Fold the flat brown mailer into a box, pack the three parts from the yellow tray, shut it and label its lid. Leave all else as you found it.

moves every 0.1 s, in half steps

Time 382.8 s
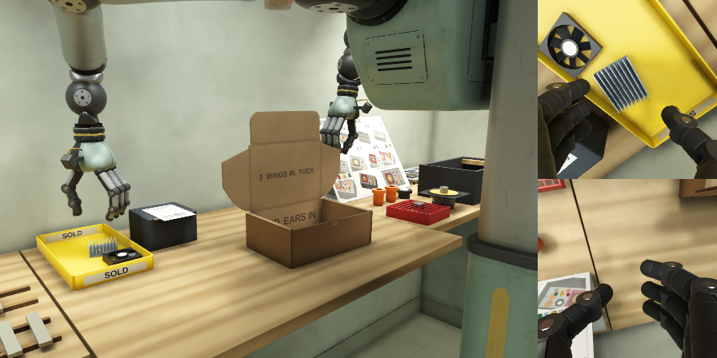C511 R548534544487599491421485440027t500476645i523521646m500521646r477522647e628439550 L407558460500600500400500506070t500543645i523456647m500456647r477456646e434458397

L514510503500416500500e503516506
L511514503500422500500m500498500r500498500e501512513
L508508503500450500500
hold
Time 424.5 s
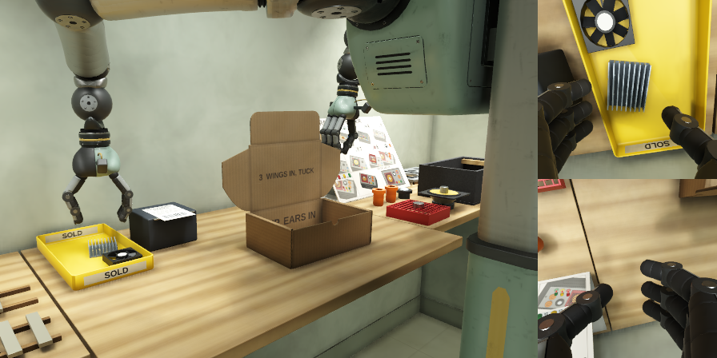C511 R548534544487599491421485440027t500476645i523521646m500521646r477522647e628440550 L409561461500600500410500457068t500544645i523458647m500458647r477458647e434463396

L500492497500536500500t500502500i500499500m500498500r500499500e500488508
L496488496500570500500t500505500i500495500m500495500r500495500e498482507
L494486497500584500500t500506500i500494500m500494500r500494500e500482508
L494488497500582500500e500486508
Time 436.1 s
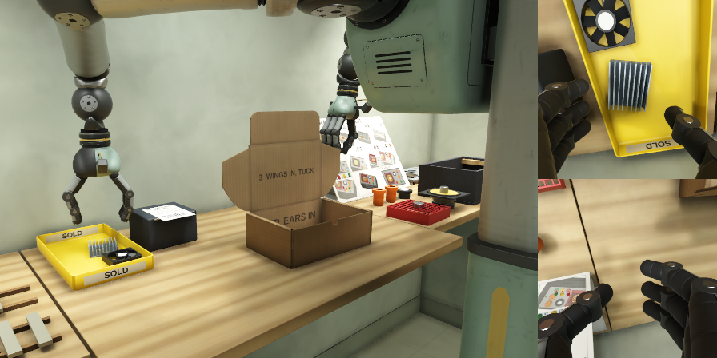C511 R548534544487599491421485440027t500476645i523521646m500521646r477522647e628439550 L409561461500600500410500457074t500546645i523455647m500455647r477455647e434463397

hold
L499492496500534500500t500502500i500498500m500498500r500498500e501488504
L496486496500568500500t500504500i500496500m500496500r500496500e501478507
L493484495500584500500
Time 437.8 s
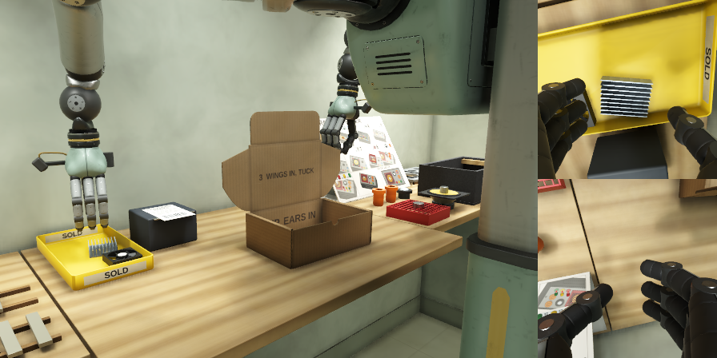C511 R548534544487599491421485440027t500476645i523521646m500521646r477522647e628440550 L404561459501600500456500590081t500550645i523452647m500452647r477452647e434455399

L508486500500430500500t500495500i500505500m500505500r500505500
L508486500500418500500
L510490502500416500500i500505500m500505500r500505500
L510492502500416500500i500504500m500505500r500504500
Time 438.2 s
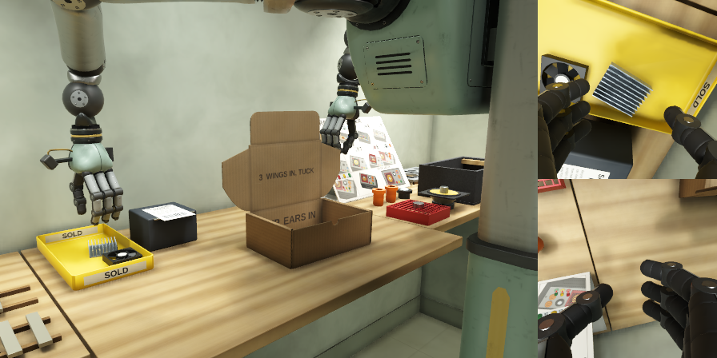C511 R548534544487599491421485440027t500476645i523521646m500521646r477522647e628440550 L406559460500600500414500552072t500546645i523456647m500456647r477456647e434457397

L510494502500416500500t500498500
L510500502500416500500t500498500i500502500e500510506
L511504503501414499500e500512506
L513510502501414499500t500491500i500505500m500504500r500505500e500514506
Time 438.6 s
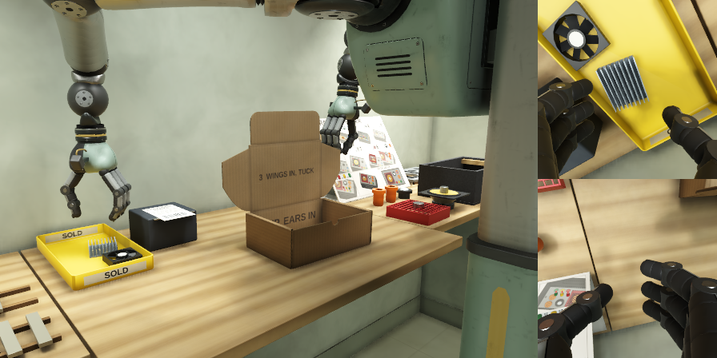C511 R548534544487599491421484440027t500476645i523521646m500521646r477522647e628440550 L407559460500600500400500491067t500544645i523459647m500459647r477459647e434460397

L511512501500422500500t500498500i500501500m500501500r500501500
L508510500500452500500t500494500i500503500m500503500r500503500
L504502499500482500500t500502500i500498500m500498500r500498500
hold
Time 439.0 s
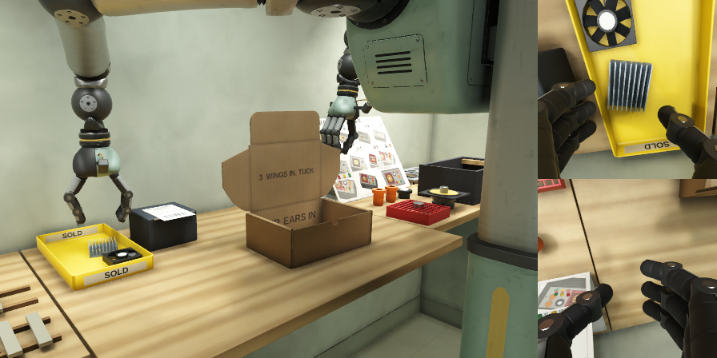C511 R548534544487599491421485440027t500476645i523521646m500521646r477522647e628439550 L409561461500600500411500455061t500540645i523461647m500461647r477461647e434462397

Lm500498500
L501496499501506501500
L499492499501536501500t500504500i500496500m500496500r500496500
L496488496500568500500t500508500i500493500m500493500r500493500
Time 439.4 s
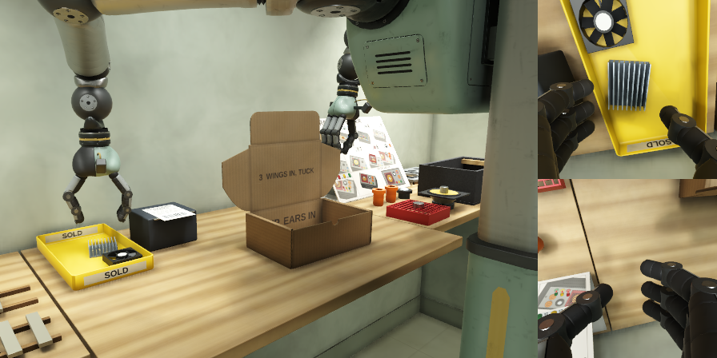C511 R548534544487599491421485440027t500476645i523521646m500521646r477522647e628439550 L409560461500600500406500465065t500542645i523459647m500459647r477459647e434461396

L493486495499582501500t500508500i500493500m500492500r500493500
L494488497499584501500r500495500
L496492496500586500500
L493494495500586500500
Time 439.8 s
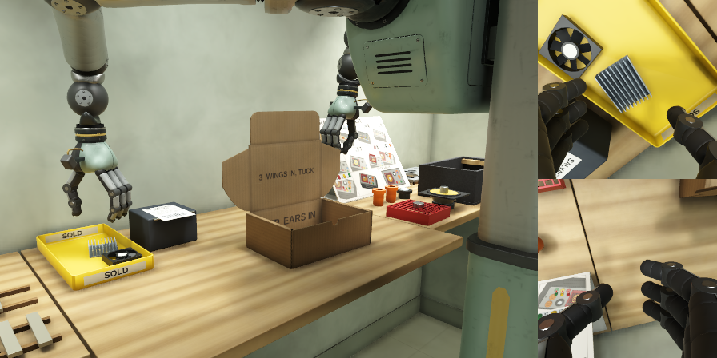C511 R548534544487599491421485440027t500476645i523521646m500521646r477522647e628439550 L407558460500600500402500519079t500549645i523453647m500452647r477453647e434458396

L492500494499584501500e499486511
L493504495499584501500e501484516
L492508494500586500500
L490512495500578500500
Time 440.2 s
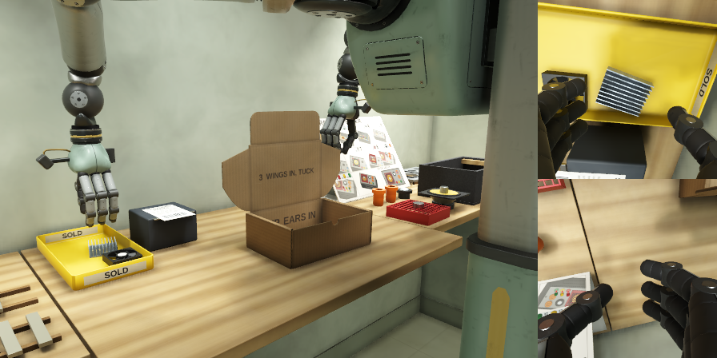C511 R548534544487599491421484440027t500476645i523521646m500521646r477522647e628440550 L405559459500600500438500578081t500550645i523452647m500452647r477452647e434455398

L494510497500550500500
hold
hold
L503498497501500501500
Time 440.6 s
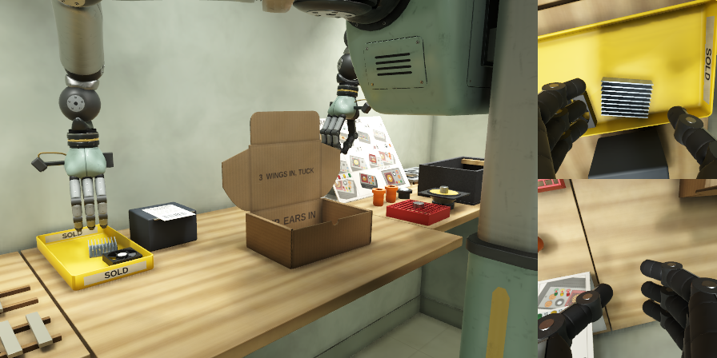C511 R548534544487599491421485440027t500476645i523521646m500521646r477522647e628440550 L404561459501600500457500590081t500550645i523452647m500452647r477452647e434455399

hold
L501498499
L501496499500494500500t500497500i500501500m500501500r500502500
L506492500500464500500t500494500i500504500m500505500r500505500
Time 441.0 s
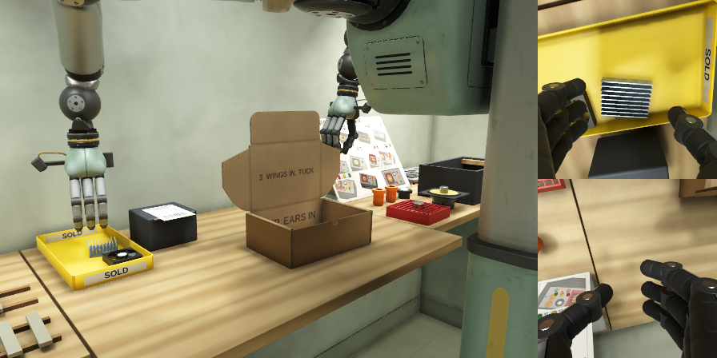C511 R548534544487599491421485440027t500476645i523521646m500521646r477522647e628440550 L404561459500600500457500590081t500550645i523452647m500452647r477452647e434455398

L508488500500434500500
L510486502500420500500i500505500m500505500r500505500
L510488502500416500500i500505500m500505500r500504500
L510492502501414499500
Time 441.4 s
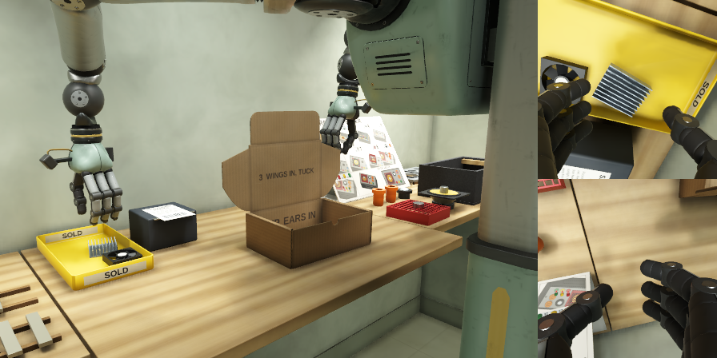C511 R548534544487599491421485440027t500476645i523521646m500521646r477522647e628440550 L405558459500600500415500553070t500545645i523457647m500457647r477458647e434457397

Re496502501 L508496500501414499500t500498500e501508504
L511500501500414500500t500495500i500502500m500502500r500503500
L513502505500414500500t500499500i500501500m500501500r500501500
L514510503501416499500t500498500i500502500m500502500r500502500
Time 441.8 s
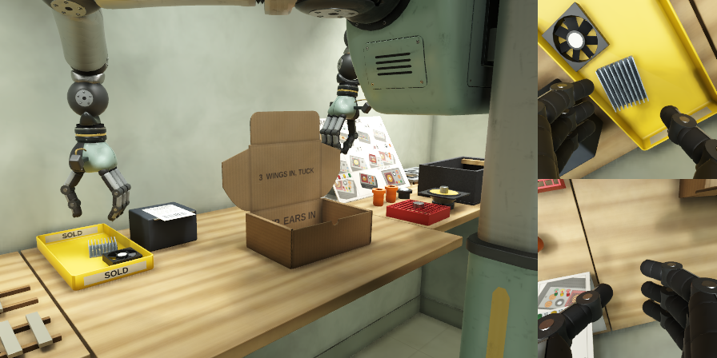C511 R548534544487599491421485440027t500476645i523521646m500521646r477522647e628440550 L407558460500600500400500500065t500542645i523460647m500460647r477460647e434460396

L513514502501422499500t500500499i500499500m500499500r500499500
L508510500500450500500i500499500m500499500
L503502500i500499500m500499500r500499500
L501498499500498500500
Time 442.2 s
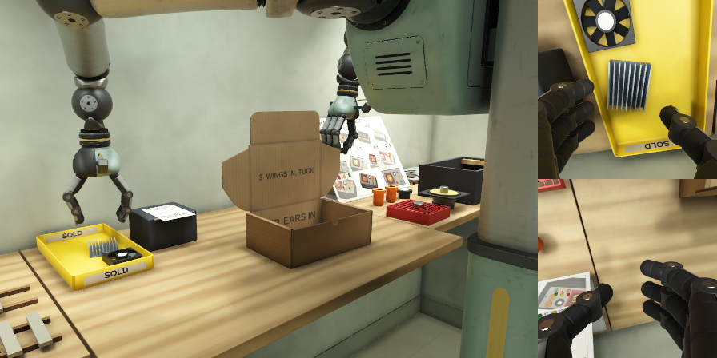C511 R548534544487599491421485440027t500476645i523521646m500521646r477522647e628440550 L409561461500600500410500456064t500542645i523460647m500460647r477460647e434462396

hold
L501496499500506500500t500502501i500498500m500498500r500498500
L499492499500536500500t500505501i500495500m500495500r500495500
L496488496500566500500t500508501i500492500m500492500r500492500
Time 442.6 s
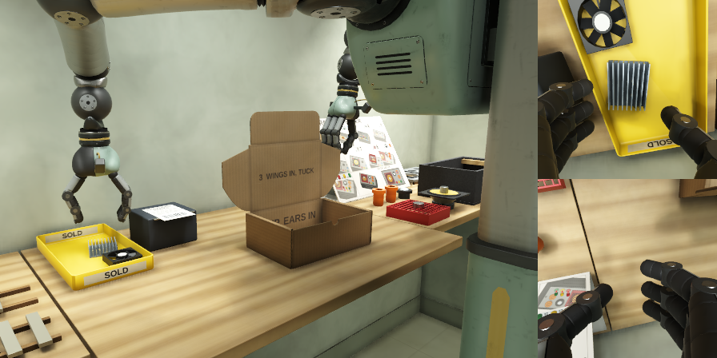C511 R548534544487599491421485440027t500476645i523521646m500521646r477522647e628440550 L408560461500600500406500466068t500544645i523458647m500458647r477458647e434462396

L496488496500580500500e500478508
L494488497500584500500
L494490497499586501500
L493494495499584501500
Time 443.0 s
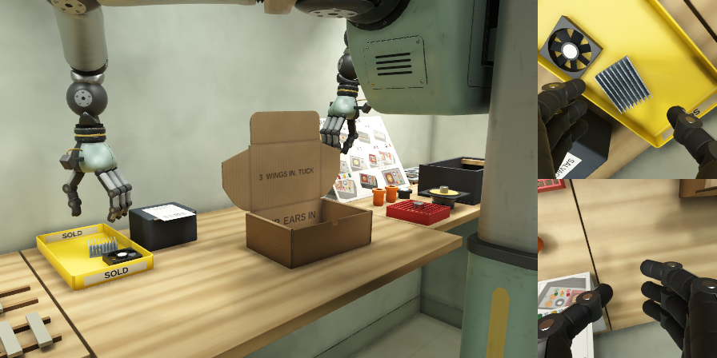C511 R548534544487599491421485440027t500476645i523521646m500521646r477522647e628440550 L407558460500600500404500527080t500549646i523452647m500452647r477452647e434458397

L493498495500584500500
L492504494500584500500
L490510495501584501500
L490514495501580501500
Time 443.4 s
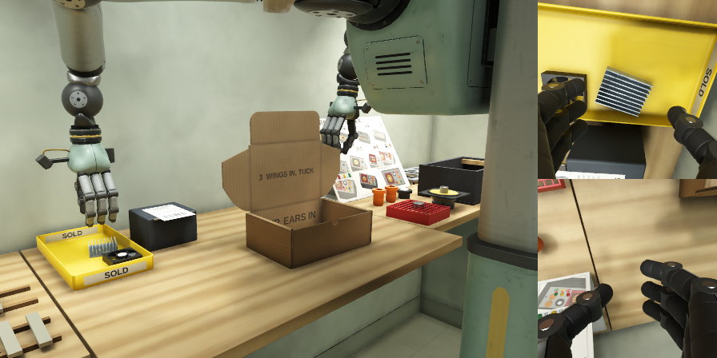C511 R548534544487599491421485440027t500476645i523521646m500521646r477522647e628440550 L405559459500600500438500578080t500550646i523452647m500452647r477452647e434456398

L496508496500550500500
L500502497
L501498499
hold
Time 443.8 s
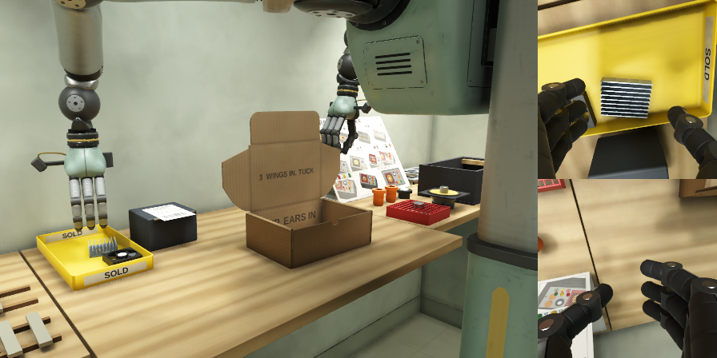C511 R548534544487599491421485440027t500476645i523521646m500521646r477522647e628440550 L404561459501600500457500590080t500550646i523452647m500452647r477452647e434456398

L501496499500494500500t500498500i500501500m500501500r500501500
L504492499500466500500t500495500i500504500m500505500r500505500e498496504
L508488500500434500500
L510486502500418500500i500505500m500505500r500505500
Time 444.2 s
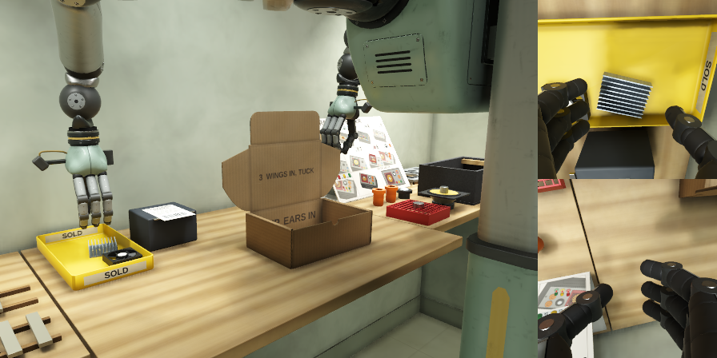C511 R548534544487599491421485440027t500476645i523521646m500521646r477522647e628439550 L404559459500600500436500577074t500547646i523454647m500455647r477455647e434456398

L511490501500416500500i500505500m500505500r500504500
L510492502500416500500
L510496502500414500500t500498500m500502500r500502500
L510498502500416500500t500497500
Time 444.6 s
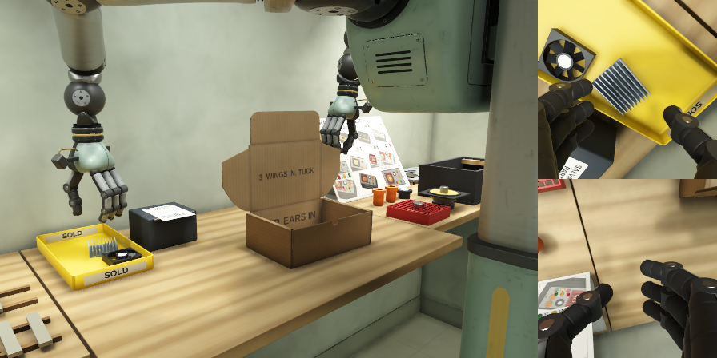C511 R548534544487599491421485440027t500476645i523521646m500521646r477522647e628439550 L406558460500600500403500524068t500545646i523459647m500459647r477459647e434458397

L511504503501416499500i500502500m500502500r500502500
L511510503500416500500t500491499i500506500m500505500r500506500e500514506
Re497502500 L513514502500422500500t500499500i500501500m500500499r500501500e500512508
L510506502500452500500i500499500m500499500r500499500
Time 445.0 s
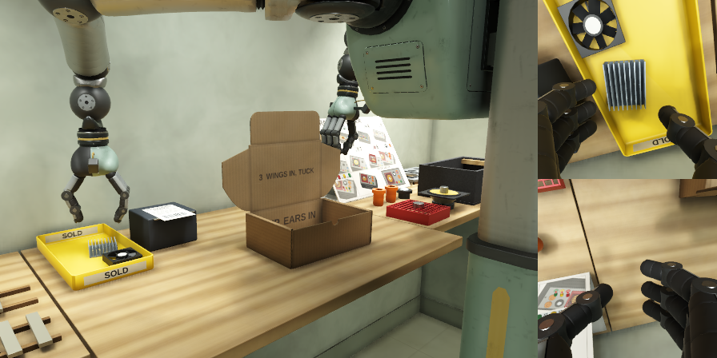C511 R548534544487599491421485440027t500476645i523521646m500521646r477522647e628440550 L408561461500600500407500464060t500540645i523462647m500462647r477462647e434462397

Lt500502500
L501502499500498500500
hold
L501496499500506500500t500502500i500498500m500499500r500498500
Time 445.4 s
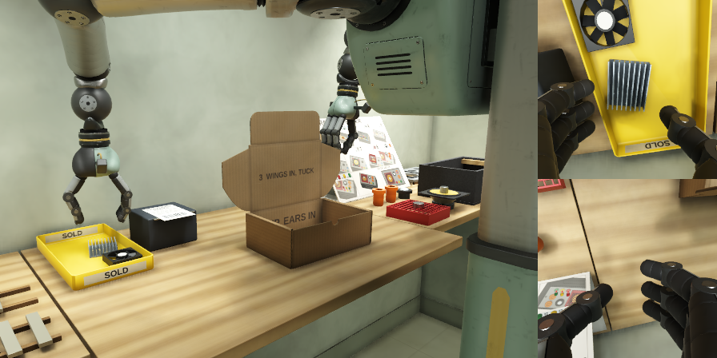C511 R548534544487599491421485440027t500476645i523521646m500521646r477522647e628440550 L408561461500600500410500457064t500542645i523460647m500460647r477460647e434462397

L500492497500534500500t500505500i500495500m500495500r500495500
L496486496500566500500t500508500i500492500m500492500r500492500
L495486494500580500500
L495488494500586500500
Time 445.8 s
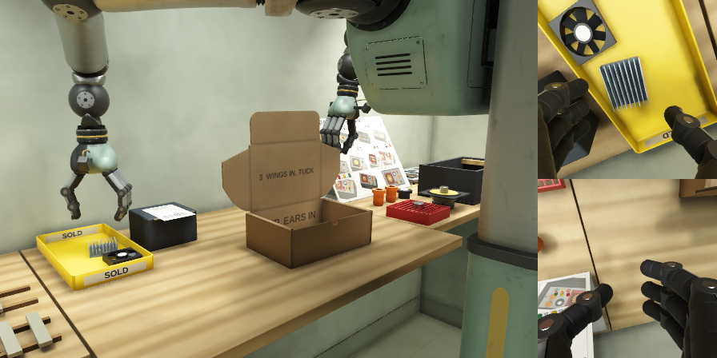C511 R548534544487599491421485440027t500476645i523521646m500521646r477522647e628440550 L408559460500600500401500488074t500546645i523455647m500455647r477454647e434460397

L496492496501586501500
L496496496501584501500
L495500494499582501500e502484514
L492502494499584501500
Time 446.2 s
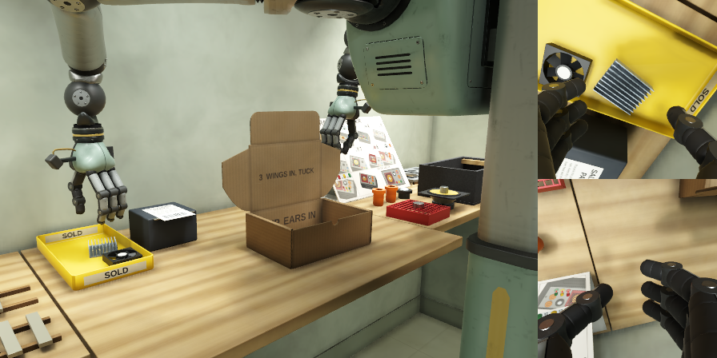C511 R548534544487599491421485440027t500476645i523521646m500521646r477522647e628440550 L406558459500600500417500556080t500549645i523452647m500452647r477452647e434457397

L492508494500584500500
L492514494500580500500
L494510497500550500500
hold
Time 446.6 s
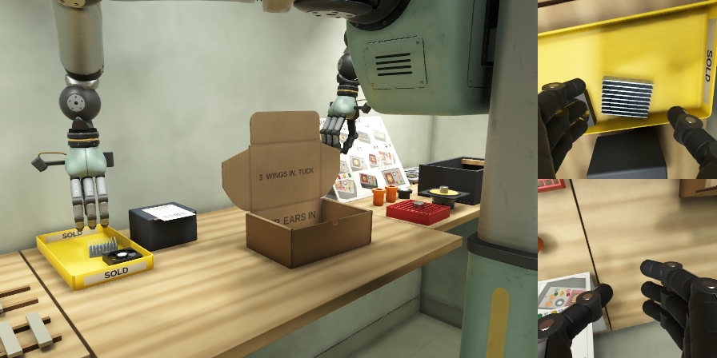C511 R548534544487599491421485440027t500476645i523521646m500521646r477522647e628440550 L404561459501600500456500590080t500549645i523452647m500452647r477452647e434456398

L503498497501502501500
hold
hold
L504492502500464500500t500497500i500501500m500501500r500501500
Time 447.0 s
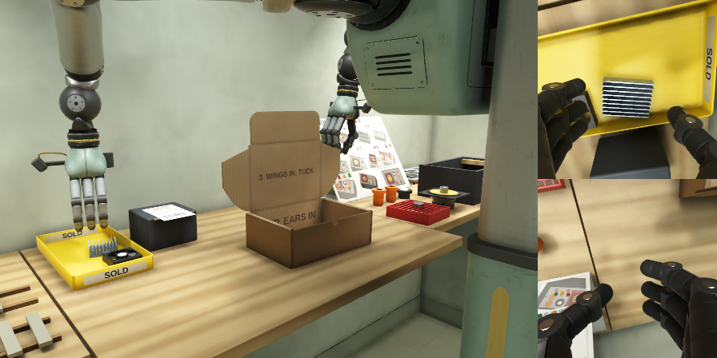C511 R548534544487599491421485440027t500476645i523521646m500521646r477522647e628440550 L404561458500600500457500590080t500549645i523452647m500452647r477452647e434456398

L507486502500430500500t500495500i500504500m500505500r500505500
L510486502500416500500
L510490502500416500500i500505500
Re496502501 L508492500501416499500t500493500m500503500r500503500e500506506
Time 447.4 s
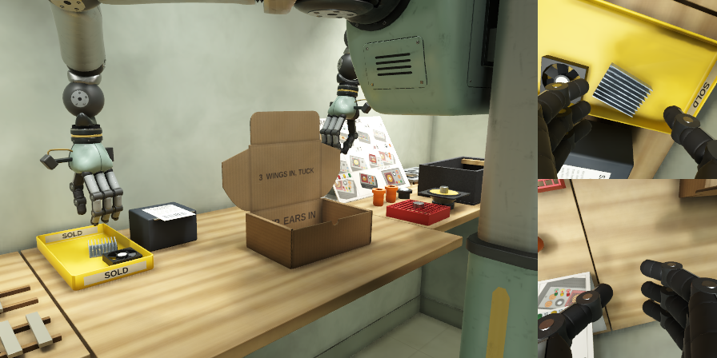C511 R548534544487599491421485440027t500476645i523521646m500521646r477522647e628440550 L406558459500600500415500552071t500545645i523456647m500456647r477456647e434458396

L508496500501416499500t500502500i500501500m500501500r500501500
L510500502500414500500t500500499i500501500
L514504503500414500500t500501500
L513510505500414500500
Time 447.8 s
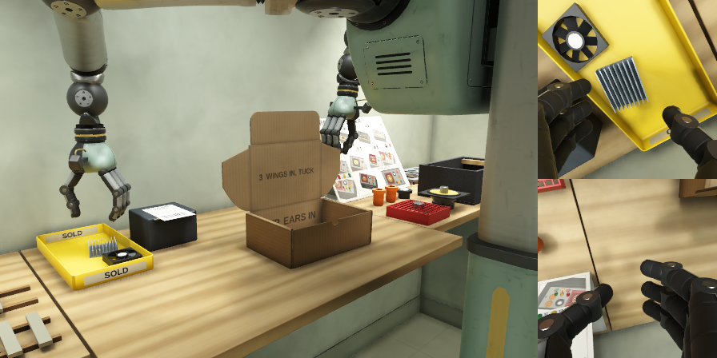C511 R548534544487599491421485440027t500476645i523521646m500521646r477522647e628440550 L407559460499600500400499492069t500544645i523457647m500457647r477457647e434460396

L511514503501420499500
L507508502501452499500
L504502499500482500500
hold
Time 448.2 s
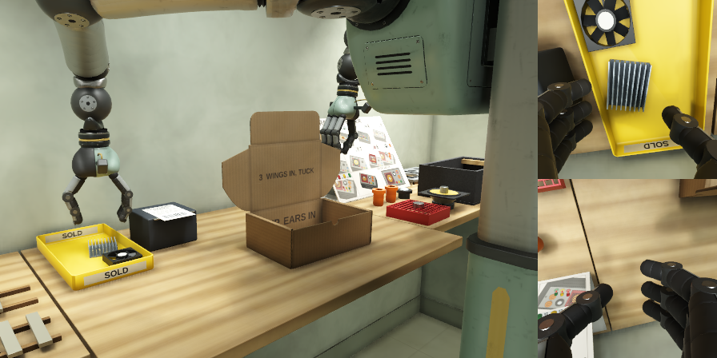C511 R548534544487599491421485440027t500476645i523521646m500521646r477522647e628440550 L409561461500600500411500455069t500544645i523457647m500457647r477457647e434463396

hold
L499490499500536500500t500502500i500498500m500498500r500498500
L496486496500570500500t500506500i500494500m500495500r500495500e497480508
L496486496500582500500m500494500r500495500
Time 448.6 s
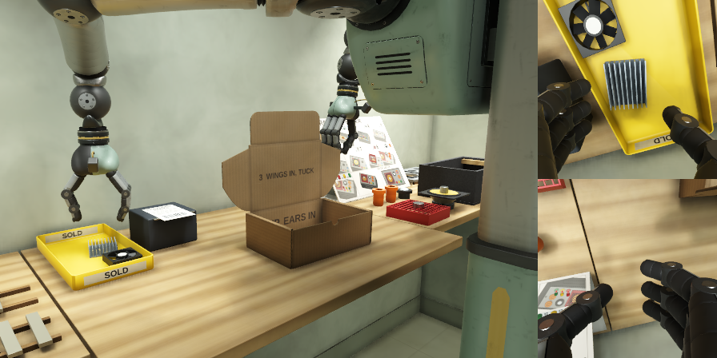C511 R548534544487599491421485440027t500476645i523521646m500521646r477522647e628440550 L408560460500600500402500479072t500545645i523456647m500456647r477456647e434461396

L496488496500584500500m500496500r500496500
L493492495500584500500
L493496495499584501500
L493498495500584503500
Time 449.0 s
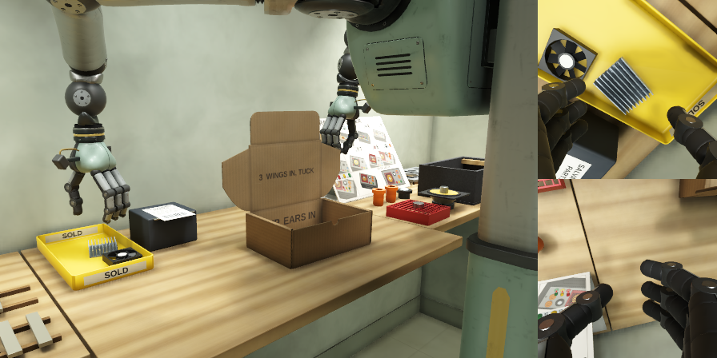C511 R548534544487599491421485440027t500476645i523521646m500521646r477522647e628440550 L406558460500600500409500541080t500549645i523452647m500452647r477452647e434458397

L492504494500584500500
L492510494500582500500e501492513
L492512494500578500500e501490516
L496508496500548500500
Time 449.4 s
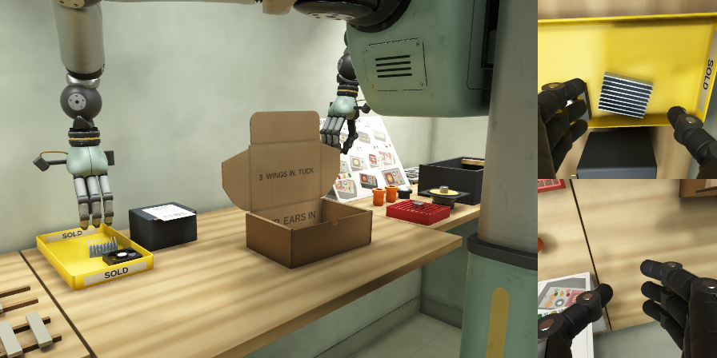C511 R548534544487599491421485440027t500476645i523521646m500521646r477522647e628440550 L404560459501600500449500586080t500550645i523452647m500452647r477452647e434456398

L499502499501518501500
hold
hold
L506490500500464500500t500497500i500501500m500501500r500501500
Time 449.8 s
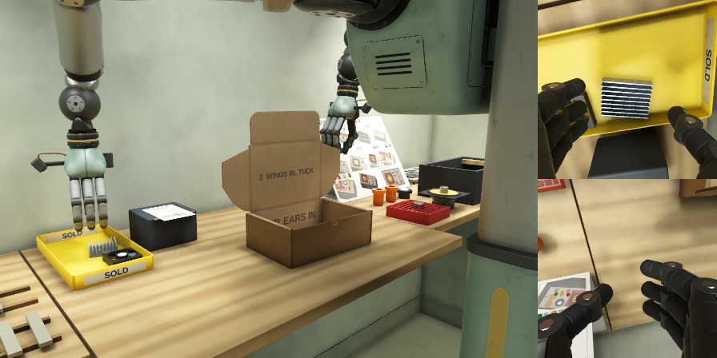C511 R548534544487599491421485440027t500476645i523521646m500521646r477522647e628440550 L404561459500600501456500590080t500550645i523452647m500452647r477452647e434456398

L510486502500430500500t500498500i500500499m500500499r500501500
L510486502500418500500t500492500i500503500m500503500r500503500
L508490500500418500500t500499500i500501500m500501500r500501500
L508492500501418499500t500499500i500502500m500502500r500501500
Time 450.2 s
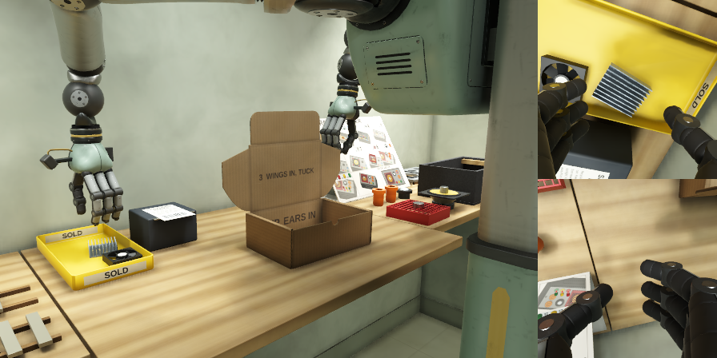C511 R548534544487599491421485440027t500476645i523521646m500521646r477522647e628440550 L405558459500600500415500552074t500545645i523453647m500454647r477454647e434457397

L510496502501418499500t500491499i500506500m500506500r500506500
L510500502499418499500t500501500i500501500m500501500r500501500
L511504503499416499500t500493499i500505500m500504500r500505500e502512511
L513510505500416500500t500505500i500498500m500498500r500498500e501512510
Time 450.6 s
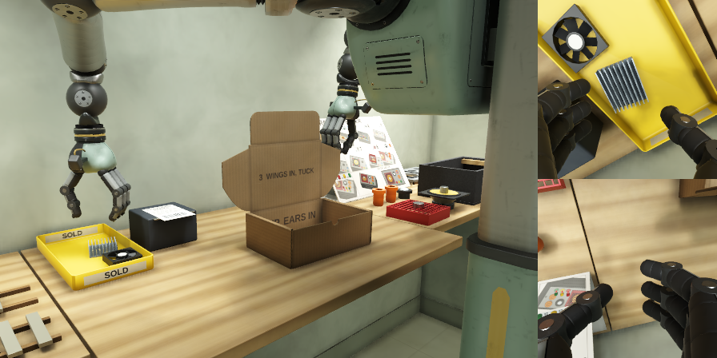C511 R548534544487599491421485440027t500476645i523521646m500521646r477522647e628440550 L407559460500600500400500493068t500543645i523456647m500457647r477456647e434460396

L513512505501422501500t500504500e500512508
L508508500500452500500r500498500e503510506
Li500499500
L501498499500498500500
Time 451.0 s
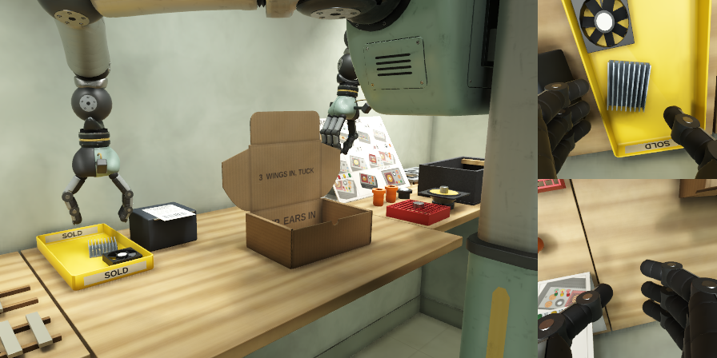C511 R548534544487599491421485440027t500476645i523521646m500521646r477522647e628440550 L409561461500600500410500457073t500546645i523455647m500455647r477455647e434462397

hold
hold
L500492497500534500500t500502500i500498500m500498500r500498500
L497488497500570500500t500504500i500496500m500496500r500496500
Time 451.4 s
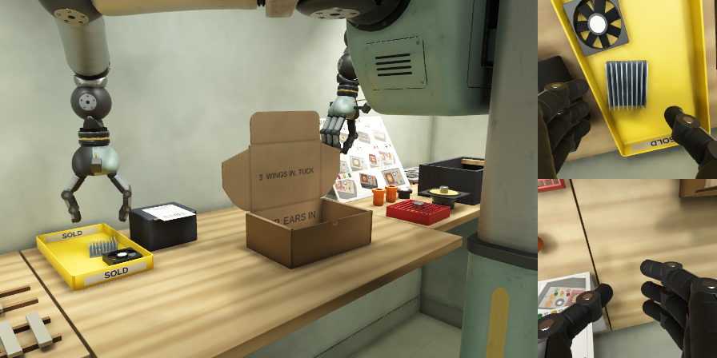C511 R548534544487599491421485440027t500476645i523521646m500521646r477522647e628440550 L408560461500600500404500473075t500547645i523454647m500454647r477455647e434462397

L494486497500582500500
L493490495500584500500i500498500
L493492495500584500500m500499500
L495494494500582500500e500484508
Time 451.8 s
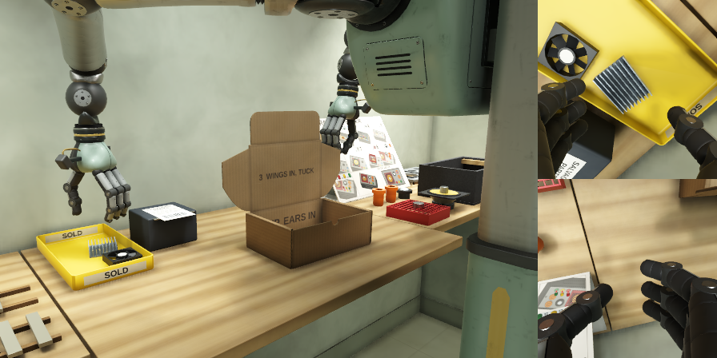C511 R548534544487599491421485440027t500476645i523521646m500521646r477522647e628440550 L406558460500600500406500535080t500550645i523452647m500452647r477452647e434459397

L493498495500582500500e499484511
L492502497500584503500e501486513
L492510494500584503500
L492514497500578500500
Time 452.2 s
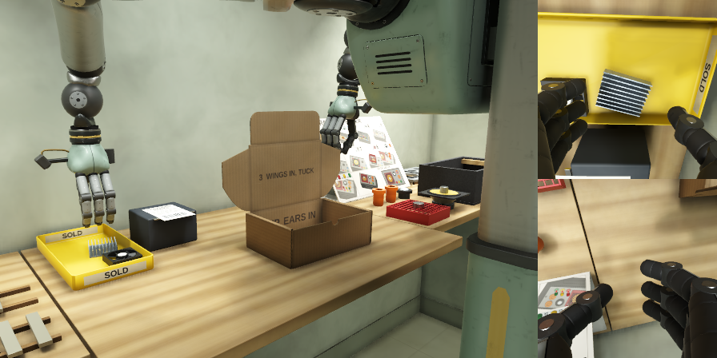C511 R548534544487599491421485440027t500476645i523521646m500521646r477522647e628440550 L404560459500600500444500583081t500550645i523452647m500452647r477452647e434456398

L496510496500548500500
L500502497500516500500
hold
hold
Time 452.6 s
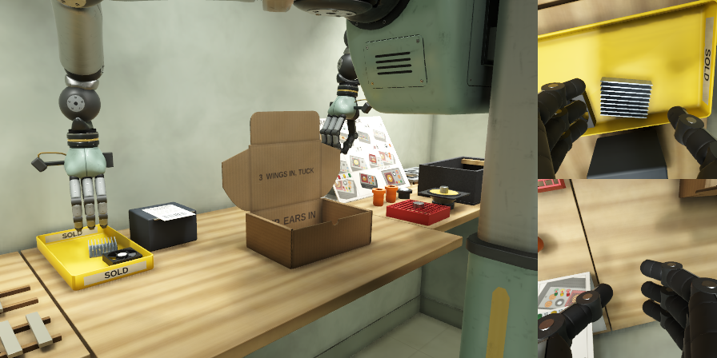C511 R548534544487599491421485440027t500476645i523521646m500521646r477522647e628440550 L404561459501600500456500590081t500550645i523452647m500452647r477452647e434456399

L506492500500466500500t500498500i500502500m500502500r500501500
L508486500500430500500t500497500i500501500m500501500
L510486499500418500500t500489500i500505500m500506500r500505500
L510488502500418500500t500498500i500502500m500502500r500502500
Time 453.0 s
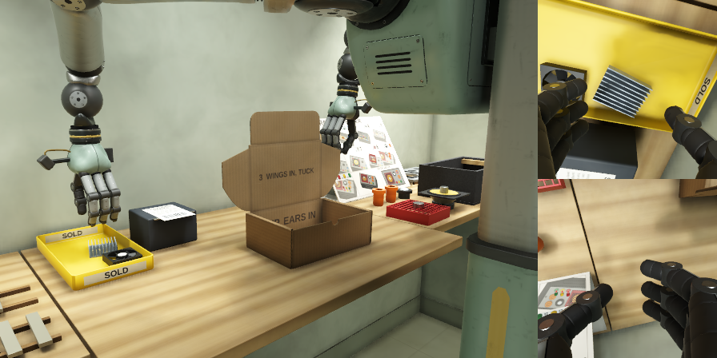C511 R548534544487599491421485440027t500476645i523521646m500521646r477522647e628440550 L405559459500600500424500565076t500547645i523453647m500453647r477453647e434457397

L510492502500416500500t500495500i500504500m500504500r500503500
L510496502500416500500t500487499i500508500m500508500r500508500
L511500503501416499500t500500499i500501500m500501500r500501500e498510504
L513504502501416499500t500505500i500498500m500498500r500499500e498512504
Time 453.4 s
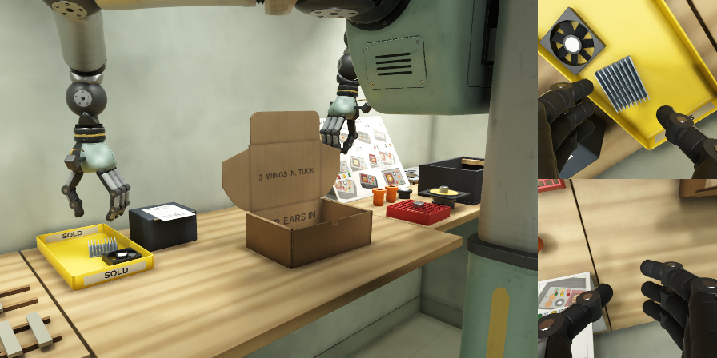C511 R548534544487599491421485440027t500476645i523521646m500521646r477522647e628440550 L407559460500600500400500500063t500539645i523459647m500459647r477458647e434459397

L513508502500418500500e501514507
L513512502500424500500
L508510500500452500500
Lr500499500
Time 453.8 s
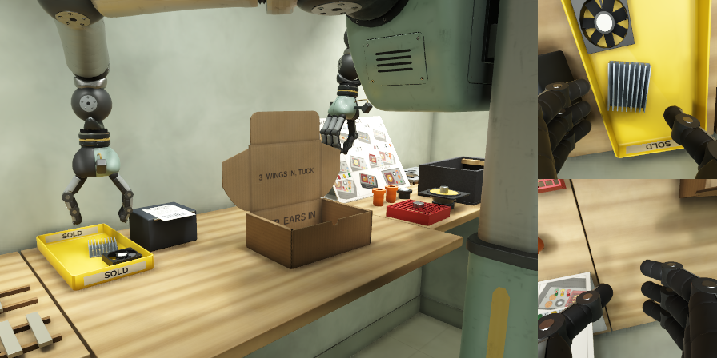C511 R548534544487599491421485440027t500476645i523521646m500521646r477522647e628439550 L409561461500600500410500457073t500546645i523456647m500456647r477456647e434462397

hold
hold
L499492499501534501500t500502500i500498500m500498500r500498500
L496486496501570501500t500504500i500496500m500496500r500496500
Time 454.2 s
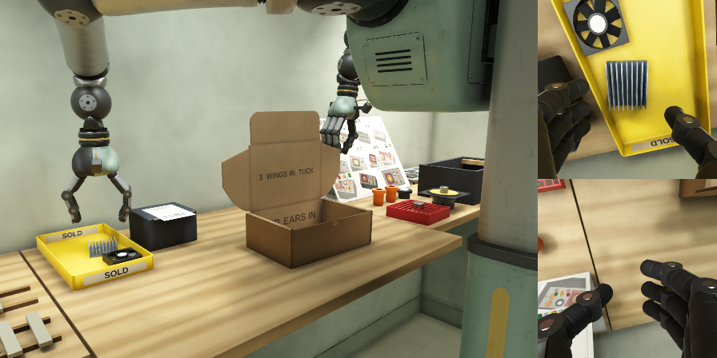C511 R548534544487599491421485440027t500476645i523521646m500521646r477522647e628439550 L408560461500600500404500473074t500547645i523455647m500455647r477455647e434462396

L494486497500584500500
L494488497499584501500
L494492497499582501500
L496496496500584500500
